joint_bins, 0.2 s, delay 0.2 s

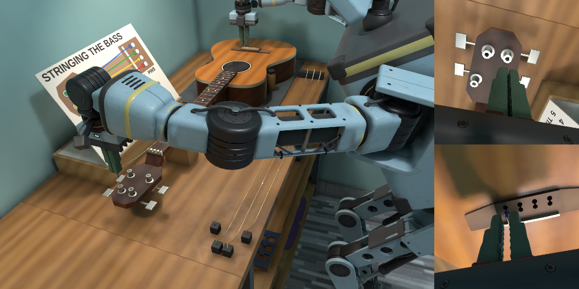R joints 134 40 -105 45 -78 93 94, 646 -452 140, -1 0 -100, -100 0 1, 9. L joints 131 44 -92 50 -88 99 95, 632 464 162, 1 0 -100, 100 0 1, 2. Torso joints 365. Base. Camera 114 939 676, 37 -72 -59, -91 -40 -8

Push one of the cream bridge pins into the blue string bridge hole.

132 134 130 167 129 127 161 51 128 128 128 127 128 128 128 0 128 128 128 128
